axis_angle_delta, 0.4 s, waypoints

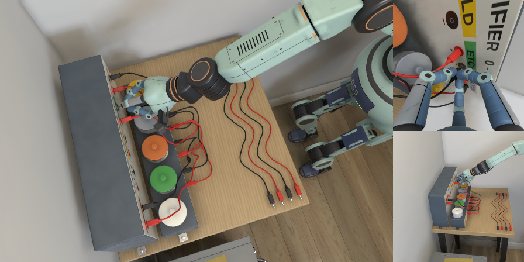R 773 -16 196, 80 -21 -56, 34 -61 71, 3, tips 0 -12 146, 3 2 142, -10 8 146. Camera 668 385 1026, -6 -33 -94, -97 22 -2

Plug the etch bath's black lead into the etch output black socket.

position: 1.2 0.0 -0.3; rotation: 0.01 -0.82 -0.57 0.7; gripper: 0.7; thumb: 0.0 1.8 -1.0; index: -1.5 -0.9 -1.1; middle: 2.3 -1.5 -1.6
